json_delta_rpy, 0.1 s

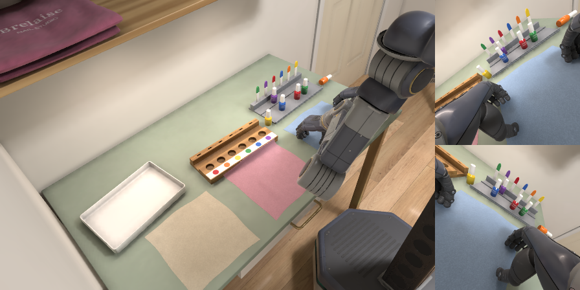R 373 -81 15, 1 9 -100, 99 11 2, 51, tips 15 14 124, 21 80 125, 4 80 125, -12 81 122, -28 83 109. L 351 112 15, 3 -8 -100, -99 -12 -2, 51, tips 15 -14 124, 21 -80 125, 4 -80 125, -12 -81 122, -28 -83 109. Base. Camera -220 864 895, 62 -36 -70, -57 -82 -8

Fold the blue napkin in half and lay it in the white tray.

{"right": {"grip": 0.54}, "left": {"grip": 0.54}}
